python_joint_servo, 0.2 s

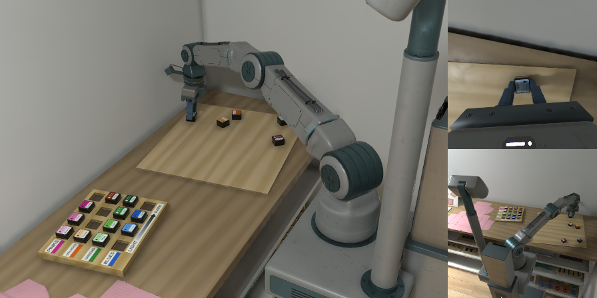R joints 30 67 13 40 -7 68 -41, 727 -305 33, 13 4 -99, 31 -95 0, 32. Torso joints 506. Base. Camera -219 945 877, 46 -70 -54, -85 -52 -5
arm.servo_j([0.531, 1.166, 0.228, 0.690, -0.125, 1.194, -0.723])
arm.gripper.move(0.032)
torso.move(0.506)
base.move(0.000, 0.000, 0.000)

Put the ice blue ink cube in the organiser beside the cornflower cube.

arm.servo_j([0.530, 1.153, 0.228, 0.676, -0.123, 1.220, -0.723])
arm.gripper.move(0.020)
